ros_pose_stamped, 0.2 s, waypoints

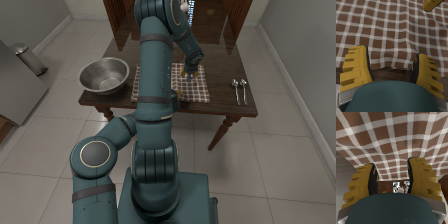R -50 -744 824, 2 -38 -93, 100 5 0, 50. L 51 -588 821, 6 -81 -58, -100 -7 0, 67. Head -85 56. Camera 16 -71 1406, 5 -56 -83, -100 -9 0
right_pose: {position: {x: -0.0499, y: -0.7437, z: 0.8237}, orientation: {x: 0.675, y: 0.712, z: -0.132, w: 0.139}}
right_gripper: {position: 0.0497}
left_pose: {position: {x: 0.0508, y: -0.5877, z: 0.8215}, orientation: {x: 0.650, y: -0.605, z: 0.337, w: 0.313}}
left_gripper: {position: 0.0671}
head: {pan: -1.485, tilt: 0.978}

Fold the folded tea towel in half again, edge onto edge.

right_pose: {position: {x: -0.0126, y: -0.7796, z: 0.8227}, orientation: {x: 0.674, y: 0.711, z: -0.138, w: 0.146}}
right_gripper: {position: 0.0611}
left_pose: {position: {x: 0.0505, y: -0.5878, z: 0.8214}, orientation: {x: 0.650, y: -0.605, z: 0.337, w: 0.313}}
left_gripper: {position: 0.0661}
head: {pan: -1.482, tilt: 0.976}
